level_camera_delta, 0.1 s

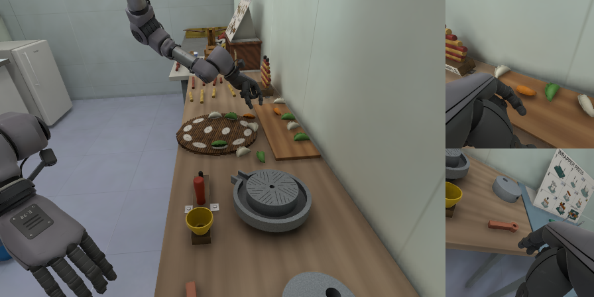R -250 375 240, 0 100 0, 88 0 -47, 96, tips 15 -12 123, 26 105 124, 5 106 125, -16 106 122, -40 102 103. L 112 398 929, 29 87 -40, -64 -14 -76, 27, tips 15 -16 125, 23 -73 125, 5 -43 73, -11 -40 65, -27 -38 59. Base. Camera 483, -2 54 84, 100 4 0

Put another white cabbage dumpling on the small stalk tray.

R500500500 L536502547501481504501t500499500i500497500m500499501r500500501l500500501
